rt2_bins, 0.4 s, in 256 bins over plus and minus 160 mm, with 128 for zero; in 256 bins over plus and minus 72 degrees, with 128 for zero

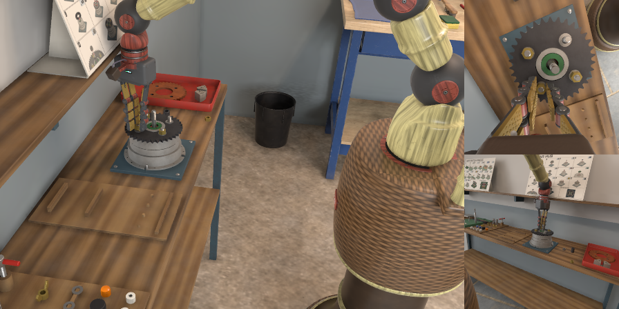R 723 18 124, -1 0 -100, -94 35 1, 16. Base. Camera 373 1166 800, 7 -84 -54, -99 -12 6

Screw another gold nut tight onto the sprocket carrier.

0 128 128 128 128 128 126 195 128 128 128
